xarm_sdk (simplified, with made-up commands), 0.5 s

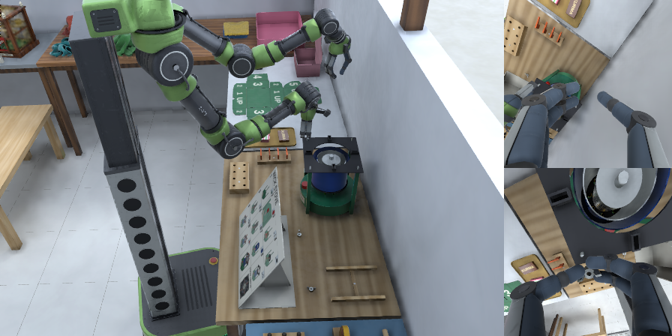R 584 26 277, -1 1 -100, -46 -89 0, 5, tips 0 -13 129, 12 6 129, -12 14 131. L 752 166 449, 0 0 -100, 97 26 0, 26, tips 0 23 145, 12 -21 147, -12 -21 146. Base. Camera 80 -1319 1327, 15 74 -65, 97 -23 -4
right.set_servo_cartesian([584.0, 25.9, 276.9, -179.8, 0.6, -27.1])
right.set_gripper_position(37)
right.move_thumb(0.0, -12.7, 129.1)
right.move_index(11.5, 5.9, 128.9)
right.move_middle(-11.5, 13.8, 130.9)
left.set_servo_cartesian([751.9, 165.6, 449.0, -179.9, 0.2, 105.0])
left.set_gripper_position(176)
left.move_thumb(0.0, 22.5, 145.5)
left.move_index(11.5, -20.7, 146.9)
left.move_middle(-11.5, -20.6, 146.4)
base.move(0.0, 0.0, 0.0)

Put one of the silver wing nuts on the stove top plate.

right.set_servo_cartesian([588.2, 24.0, 265.4, -180.3, 0.3, -28.0])
right.set_gripper_position(0)
right.move_thumb(0.0, -10.7, 127.9)
right.move_index(11.5, 5.7, 128.7)
right.move_middle(-11.5, 9.0, 128.9)
left.set_servo_cartesian([752.0, 165.8, 449.4, -179.9, 0.3, 105.0])
left.set_gripper_position(177)
left.move_thumb(0.0, 22.8, 145.8)
left.move_index(11.5, -20.6, 146.9)
left.move_middle(-11.5, -20.7, 146.3)
base.move(-0.1, -0.1, 0.0)
